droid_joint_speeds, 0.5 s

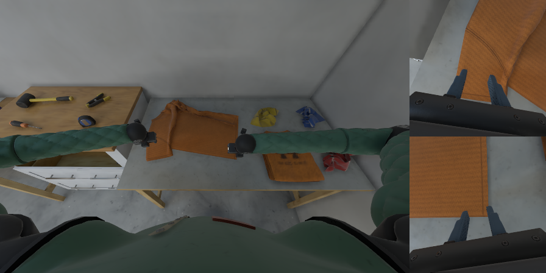R joints 63 53 -101 133 -147 77 -90, 542 -174 871, 38 0 -93, 0 -100 0, 36. L joints 58 67 -89 129 37 -72 83, 593 321 891, 39 8 -92, 19 -98 0, 43. Torso joints 803. Base. Head 0 53. Camera 136 1 1554, 60 0 -80, 0 -100 0

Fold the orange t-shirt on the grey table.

[0.00, 0.00, 0.00, 0.00, 0.00, 0.00, 0.00, 0.67, -0.12, 0.10, -0.08, 0.13, -0.24, 0.04, 0.16, 0.65, -0.001, 0.000, 0.000, 0.000, 0.00, 0.00]
